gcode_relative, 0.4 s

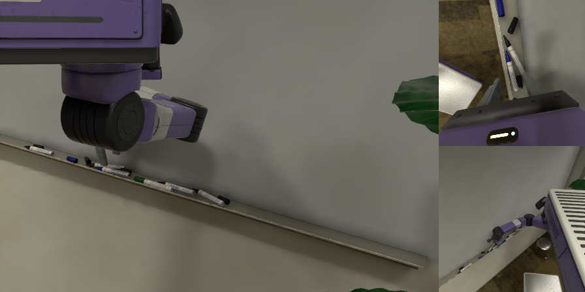R 359 611 925, 16 19 -97, 64 73 24, 56. Camera 256 -986 1548, 26 90 -34, 96 -26 4

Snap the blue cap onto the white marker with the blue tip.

G91 G1 X2.8 Y4.0 Z-12.0 A-1.3 B1.1 C0.2 S21.6
